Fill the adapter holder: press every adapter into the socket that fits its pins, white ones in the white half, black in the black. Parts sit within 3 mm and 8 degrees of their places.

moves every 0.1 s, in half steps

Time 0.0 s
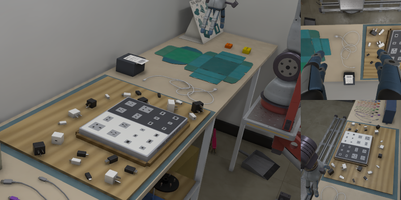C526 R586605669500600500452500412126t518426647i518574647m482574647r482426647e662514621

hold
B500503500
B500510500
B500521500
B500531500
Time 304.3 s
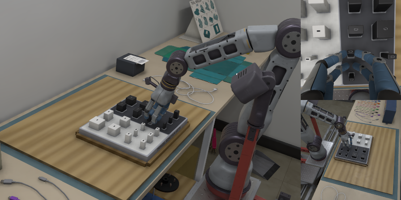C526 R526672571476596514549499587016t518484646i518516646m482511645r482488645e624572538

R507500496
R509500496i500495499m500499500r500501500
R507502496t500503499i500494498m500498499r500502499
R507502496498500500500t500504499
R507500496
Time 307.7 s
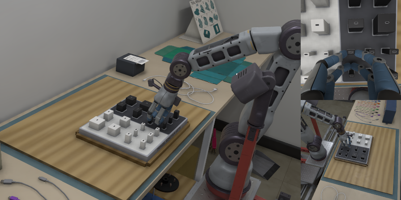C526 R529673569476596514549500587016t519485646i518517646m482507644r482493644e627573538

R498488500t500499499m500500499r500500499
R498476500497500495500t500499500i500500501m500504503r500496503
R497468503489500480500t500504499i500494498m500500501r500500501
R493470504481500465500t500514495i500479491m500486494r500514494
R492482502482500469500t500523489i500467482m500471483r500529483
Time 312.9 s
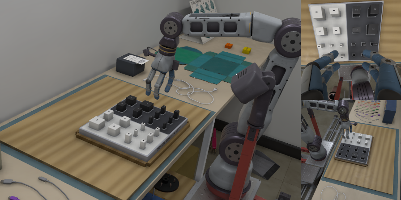C526 R528641566492600504549500587060t518462647i518537647m482538647r482463647e623572539

done
